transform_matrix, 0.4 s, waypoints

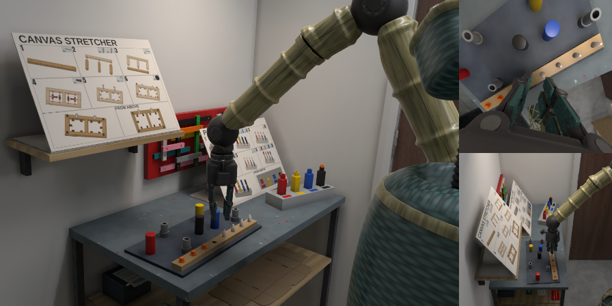R 664 -23 908, -1 -1 -100, -56 -83 2, 24. Base. Camera -167 715 1368, 71 -65 -25, -66 -75 5
matrix: 0.831 -0.556 -0.008 0.664 -0.556 -0.831 -0.013 -0.023 0.001 0.015 -1.000 0.908; gripper: 0.024
base: 0.000 0.000 0.000

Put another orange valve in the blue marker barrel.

matrix: 0.804 -0.595 -0.009 0.653 -0.595 -0.804 -0.004 0.038 -0.005 0.009 -1.000 0.877
